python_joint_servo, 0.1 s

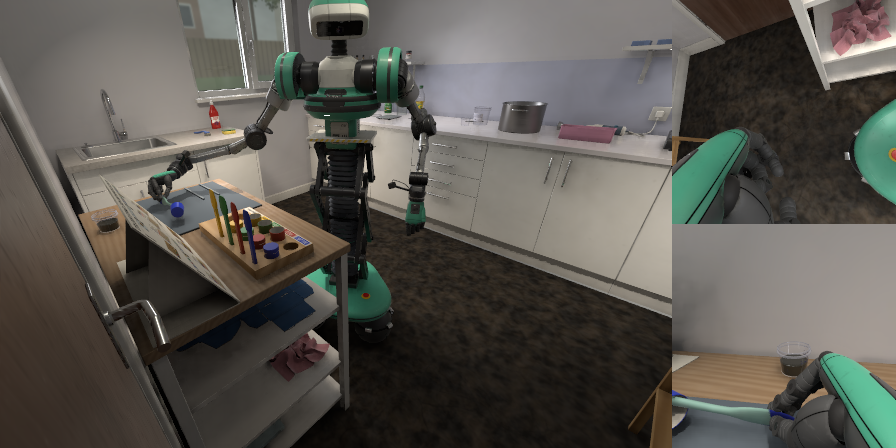R joints 7 31 49 52 87 -54 -43, 428 -637 908, 62 39 -68, 74 -59 33, 0, tips 15 38 124, 24 50 126, 6 51 124, -10 43 55, -22 42 51. L joints -40 25 7 110 24 -58 3, 172 333 737, -43 0 -90, -90 0 43, 12, tips 17 -28 107, 18 -67 108, 6 -43 74, -10 -40 66, -22 -39 59. Torso joints 389. Base. Camera 1319 338 1347, -85 -24 -46, -26 97 -3
right.servo_j([0.126, 0.544, 0.856, 0.903, 1.514, -0.937, -0.746])
right.gripper.move(0.000)
right.move_thumb(0.015, 0.038, 0.124)
right.move_index(0.024, 0.050, 0.126)
right.move_middle(0.006, 0.051, 0.124)
right.move_ring(-0.010, 0.043, 0.055)
right.move_little(-0.022, 0.042, 0.051)
left.servo_j([-0.707, 0.444, 0.119, 1.918, 0.426, -1.010, 0.055])
left.gripper.move(0.012)
left.move_thumb(0.017, -0.028, 0.107)
left.move_index(0.018, -0.067, 0.108)
left.move_middle(0.006, -0.043, 0.074)
left.move_ring(-0.010, -0.040, 0.066)
left.move_little(-0.022, -0.039, 0.059)
torso.move(0.389)
base.move(0.000, 0.000, 0.000)

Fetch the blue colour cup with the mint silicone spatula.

right.servo_j([0.093, 0.533, 0.841, 0.975, 1.476, -0.908, -0.716])
right.move_thumb(0.018, 0.054, 0.118)
right.move_index(0.023, 0.046, 0.124)
right.move_middle(0.005, 0.045, 0.121)
left.move_index(0.017, -0.067, 0.108)
left.move_little(-0.021, -0.039, 0.059)
